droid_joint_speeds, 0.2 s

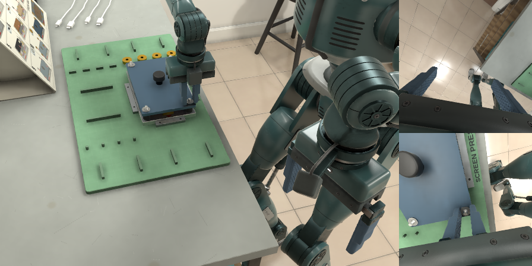R joints 87 56 -107 131 -104 77 5, 325 -199 63, 0 0 -100, -95 32 0, 18. L joints 123 53 -109 83 -72 101 -152, 488 343 319, 0 0 -100, 0 -100 0, 110. Torso joints 385. Base. Camera 864 553 842, -44 -57 -70, -81 58 3

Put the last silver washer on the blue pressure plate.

[-0.01, 0.00, -0.01, 0.00, -0.01, -0.01, 0.00, 1.00, 0.00, 0.00, 0.00, 0.00, 0.00, 0.00, 0.00, 0.00, 0.000, 0.000, 0.000, 0.00]
